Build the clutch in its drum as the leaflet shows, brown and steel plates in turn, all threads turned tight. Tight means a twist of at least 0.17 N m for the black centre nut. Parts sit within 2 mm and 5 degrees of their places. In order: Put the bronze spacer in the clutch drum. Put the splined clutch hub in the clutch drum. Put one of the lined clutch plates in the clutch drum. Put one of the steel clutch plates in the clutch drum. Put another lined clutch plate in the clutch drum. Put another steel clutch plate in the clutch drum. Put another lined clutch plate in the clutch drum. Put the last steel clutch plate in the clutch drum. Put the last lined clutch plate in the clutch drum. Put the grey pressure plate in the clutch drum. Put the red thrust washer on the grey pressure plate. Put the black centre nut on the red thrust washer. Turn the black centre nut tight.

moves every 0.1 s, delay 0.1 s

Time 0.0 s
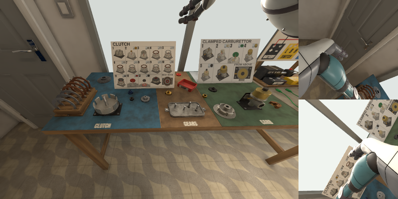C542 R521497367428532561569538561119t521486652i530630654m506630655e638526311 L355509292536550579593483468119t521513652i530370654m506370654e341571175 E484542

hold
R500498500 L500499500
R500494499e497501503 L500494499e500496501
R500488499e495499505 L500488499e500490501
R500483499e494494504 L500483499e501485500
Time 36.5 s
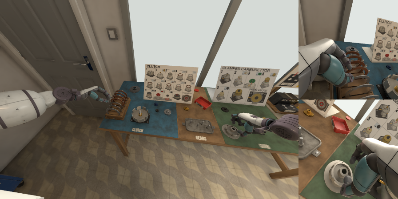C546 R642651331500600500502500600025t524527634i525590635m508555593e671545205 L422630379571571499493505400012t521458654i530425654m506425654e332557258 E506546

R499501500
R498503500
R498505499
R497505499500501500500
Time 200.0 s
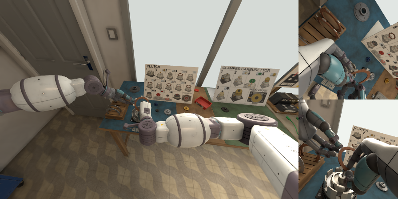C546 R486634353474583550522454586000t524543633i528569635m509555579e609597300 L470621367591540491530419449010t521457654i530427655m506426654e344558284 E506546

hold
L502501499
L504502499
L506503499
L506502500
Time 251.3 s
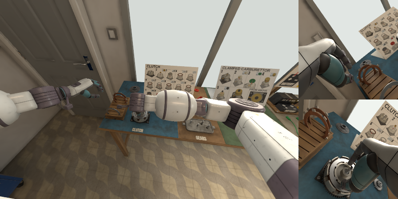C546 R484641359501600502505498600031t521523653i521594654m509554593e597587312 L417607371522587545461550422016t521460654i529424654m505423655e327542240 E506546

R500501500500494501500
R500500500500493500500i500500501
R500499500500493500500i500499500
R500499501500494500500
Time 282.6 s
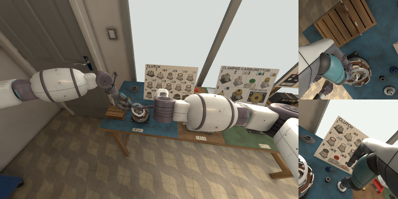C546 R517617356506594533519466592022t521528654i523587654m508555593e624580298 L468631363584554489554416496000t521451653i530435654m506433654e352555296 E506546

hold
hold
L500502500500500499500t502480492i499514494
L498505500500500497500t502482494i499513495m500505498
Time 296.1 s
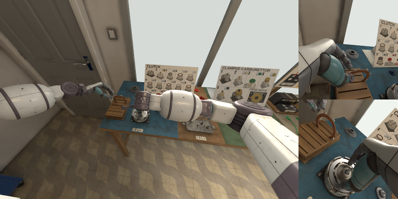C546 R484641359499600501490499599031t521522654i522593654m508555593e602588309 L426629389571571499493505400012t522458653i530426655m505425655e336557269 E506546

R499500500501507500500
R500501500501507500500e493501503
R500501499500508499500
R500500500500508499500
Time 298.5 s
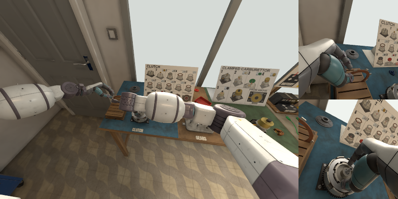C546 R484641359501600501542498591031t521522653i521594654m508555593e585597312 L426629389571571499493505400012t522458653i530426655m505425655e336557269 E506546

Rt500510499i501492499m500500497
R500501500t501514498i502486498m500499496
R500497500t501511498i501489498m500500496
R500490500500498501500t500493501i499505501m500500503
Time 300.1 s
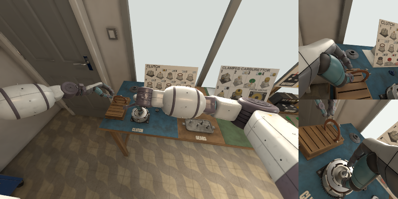C546 R483636359503600502464499593023t521528653i522588655m508554593e604584310 L426629389571571499493505400012t522458653i530426655m505425655e336557269 E506546

R500499500499456502500t500501500
R500501501499467502500
R501505502499484503500e507491499
R500508501e503500498
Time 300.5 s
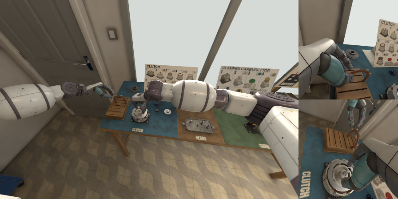C546 R483637359502600502422500563022t522528653i522588655m508554593e613575308 L426629389571571499493505400012t522458653i530426655m505425655e336557269 E506546

R500507502498500502500
R500504501
R500503500
hold
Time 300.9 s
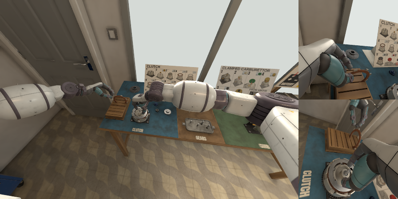C546 R483640359499600500422499562022t522528653i522588655m508554593e614575308 L426629389571571499493505400012t522458653i530426655m505425655e336557269 E506546

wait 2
R500501500
R500502500
R500503500
R500503500
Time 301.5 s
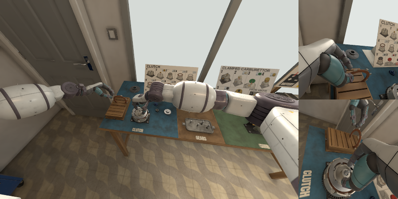C546 R483640359499600500422499562022t522528653i522588655m508554593e614575308 L426629389571571499493505400012t522458653i530426655m505425655e336557269 E506546

hold
R500502500
R500503500
R500503500
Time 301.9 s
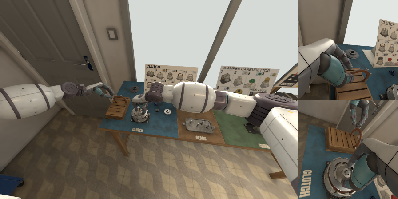C546 R483641359499600500422499562022t522528653i522588655m508554593e613576308 L426629389571571499493505400012t522458653i530426655m505425655e336557269 E506546

R500503501
R500502501
R500500500
hold
hold
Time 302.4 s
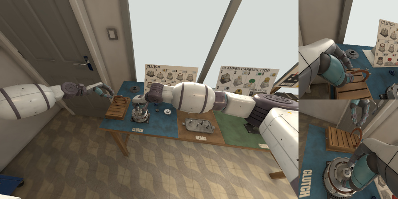C546 R483642359499600500422499562022t522528653i522588655m508554593e613577308 L426629389571571499493505400012t522458653i530426655m505425655e336557269 E506546

hold
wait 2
R501500500t500499500i500501500
R502500500t500495500i499505500
R502500500501500500500t500494500i499506500
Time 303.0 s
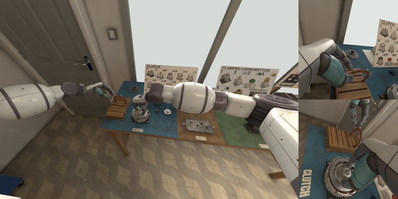C546 R483642359499600500422499562023t522528653i522589655m508554593e613576307 L426629389571571499493505400012t522458653i530426655m505425655e336557269 E506546

R502500500
hold
hold
R500500500500502500500
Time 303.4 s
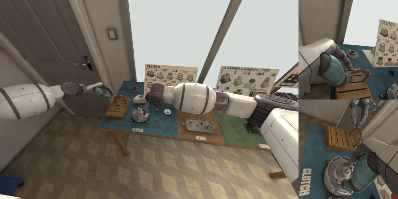C546 R484642359499600501422499562031t521522653i522594655m508554593e614577307 L426629389571571499493505400012t522458653i530426655m505425655e336557269 E506546

R500500500500505500500
R499500499500506500500
R499500499500506500500
R500500500500506500500
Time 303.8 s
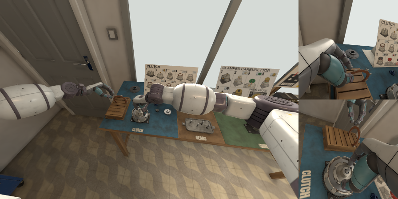C546 R484642359499600501426499567031t521522653i522594655m508554593e614578307 L426629389571571499493505400012t522458653i530426655m505425655e336557269 E506546

R501500500500506500500
R500500500500506500500
R500500500500506500500
R500500500500506500500
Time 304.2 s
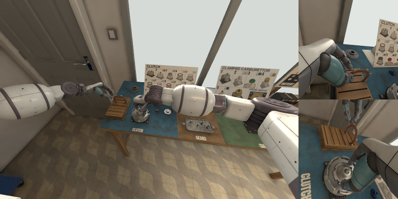C546 R484642359499600501432499573031t521522653i522594655m508554593e613580306 L426629389571571499493505400012t522458653i530426655m505425655e336557269 E506546

R500500500500506500500
R500501500500506500500
R500501500501506499500
R500500500500506499500
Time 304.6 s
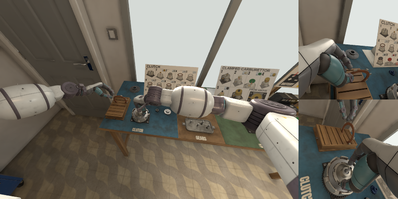C546 R484642359499600501439499579031t521522653i522594655m508554593e612582306 L426629389571571499493505400012t522458653i530426655m505425655e336557269 E506546

R499500500500505500500
hold
Ri500499500
R500499500
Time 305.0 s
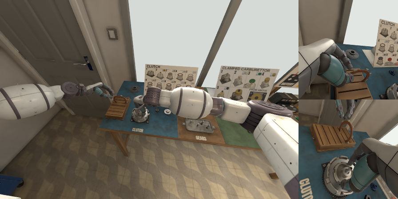C546 R484642359499600501443499582031t521522653i522594655m508554593e611584306 L426629389571571499493505400012t522458653i530426655m505425655e336557269 E506546

Rt500502500i500497500
Rt500504500i500497500m500500499
R500499500t501508499i501493499m500500497
R500494500500501500500t500501500i500498500m500501500e500494503
R500487500500502500500i500501500m500500501
R500479500500505500500
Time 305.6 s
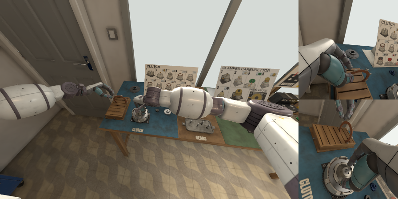C546 R484641359499600501444499583023t522528653i522589654m509554591e611583306 L426629389571571499493505400012t522458653i530426655m505425655e336557269 E506546

R500475499500507500500
R500478500500507500500
R500485500500505499500
R500493500
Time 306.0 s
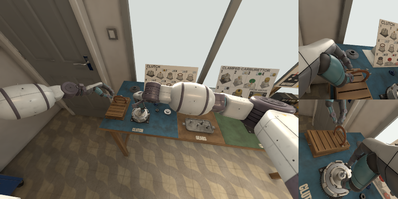C546 R484632359499600501451498587027t522525653i522591655m509554593e611580308 L426629389571571499493505400012t522458653i530426655m505425655e336557269 E506546

hold
hold
hold
L503504504500501501500
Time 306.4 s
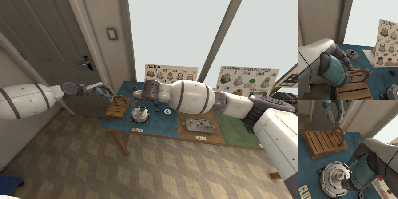C546 R484630359500600501452499588027t522525653i522591655m509554593e610579308 L426629389571571499493505400012t522458653i530426655m505425655e336557269 E506546

L506509507
L508511506500501501500
L507510502
L506507500
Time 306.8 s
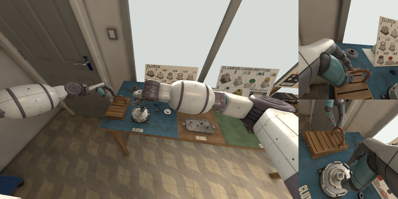C546 R484630359500600501452499588027t522525653i522591655m509554593e610579308 L428633391570571498492505400012t522458653i530426655m505425655e337559272 E506546

L506506499
hold
hold
hold
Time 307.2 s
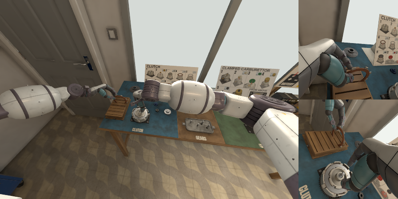C546 R484630359500600501452499588027t522525653i522591655m509554593e610579309 L430634391570572498492505400012t522458653i530426655m505425655e338560273 E506546

Lt500499500i500502500m500503500
L500500499t500496500i500505500m500506500
hold
Lt500496500i500505500m500506499
Lt500496500i500505500m500505499
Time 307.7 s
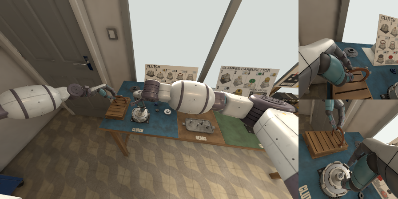C546 R484630359500600501452499588027t522525653i522591655m509554593e610579309 L430634391570572498492505400005t522455653i530429655m505430655e338559273 E506546

Li500505500m500501500
Lt500495498i499503498m501502499
Lt502483494i499510495m501506497
Lt503472488i499517492m501510495
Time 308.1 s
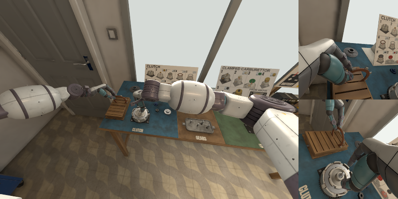C546 R484630359500600501452499588027t522525653i522591655m509554593e610579309 L430634391570572498492505400000t522454653i530433655m505433655e338559273 E506546

Lt504471487i499519491m501511494
Lt503471487m501511494
Li500519491
hold
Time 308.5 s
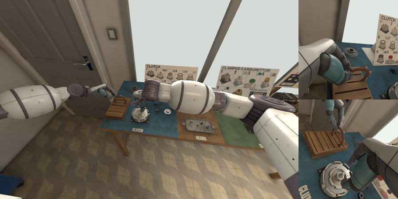C546 R484630359500600501452499588027t522525653i522591655m509554593e610579308 L430634391570572498492505400000t521451652i527434654m506433654e338559273 E506546

hold
R502496499502504503500t499496500i499503500 L500486500
R505493498504509506500t499493500i499507500 L502473500
R508490497506513508500t500490500i500509500e511510488 L511464499499500500500
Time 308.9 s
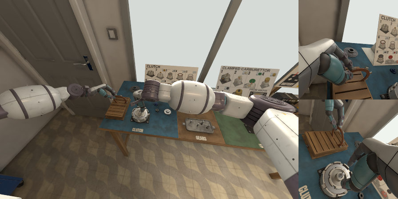C546 R484630359499600502454497589028t522524653i522592655m509554593e611579308 L430633391570571498492505400000t522451652i534435654m506433654e338559272 E506546

R508488496507515510500t500489500i500510500e510512487 L522465497497498499500
R508487496508516510500t500489500i500511500 L535465496494497498500
R508489496507516510500t500489500i500511500 L543470493491495498500t504471487i495517492m500512494
R508489497507516510500t500489500i500511500 L542478490488493497500
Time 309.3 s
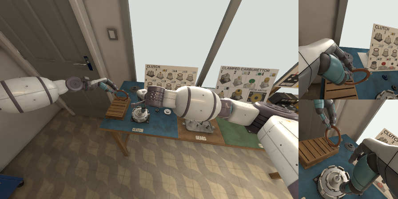C546 R487625359487598513474484595047t521512653i521605655m509554593e615585303 L438619390571570497495501400000t522451652i534435654m506433654e338553274 E506546

R508489497508516510500t500489500i500511500 L534487486485491497500
R507489496508516509500t500489500i500511500 L524497483483490496500e504493509
R507488496508516509500t500489499i500509499e497517492 L517502483483489496500
R507489496507515509500t500492500i500506499e496516493 L513506483483489495500
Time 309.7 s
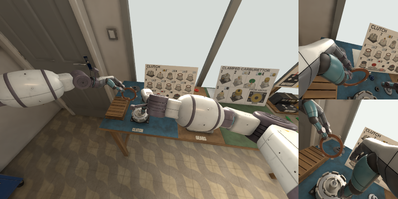C546 R490620357477594527499472596069t521497653i521620655m509554593e616593297 L453613384575566492506481402000t521451652i530434654m505434654e339549279 E506546

R506490496507514509500e494516494 L514507483483489495500
R504493497506512507500e493514496 L514508483483490496500
R503495498504508504500e493509498 L514506483483490496500
R501497500502504501500 L514506483483490496500
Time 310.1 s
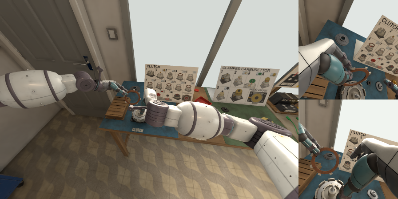C546 R492615356472587540522465591080t521489653i521626654m509554593e615599295 L459615377581558489519457412000t521451652i530434654m505434654e340549280 E506546

R500500500 L514507482483490496500
L514506483483490496500t506471487i499519491
R500501500500500500500 L515508484483490496500
L519512487483490496500
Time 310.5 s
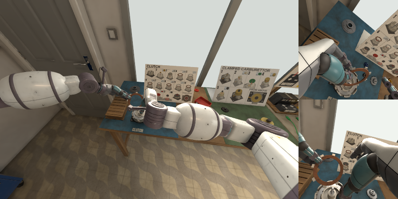C546 R493614356472586543526464590080t521489653i521626654m509554593e614600295 L465617370586550489528436428000t521451652i531434654m505434654e342549282 E506546

L522514492484491496500
L519513496487493497500
L513510498491495498500
L506505499
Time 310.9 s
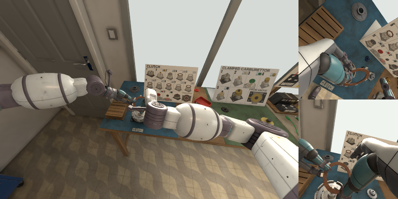C546 R493614356472586543526464590080t521489653i521626654m509554593e614601294 L473622366590542490531421448000t522451652i532434654m505434654e345552288 E506546

hold
hold
hold
R498513505499500500500
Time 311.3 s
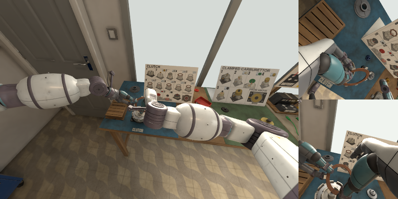C546 R493614356472586543526464590080t521489653i521626654m509554593e614601295 L475623366591541491532419451000t522451652i532434654m505434654e346552289 E506546

R495525510
R494530511499500499500e495509497
R494525510499499499500e496505499
R495520509e496504499
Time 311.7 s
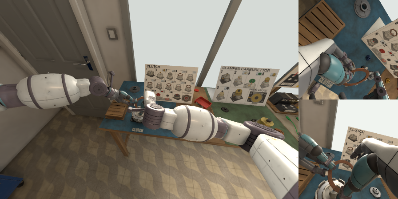C546 R491622359473587542526465590080t521489653i521626654m509554593e612604293 L475623366591541491532419451000t522451652i532434654m505434654e346552289 E506546

R496516507e496506499
R498508504e498503499
hold
hold
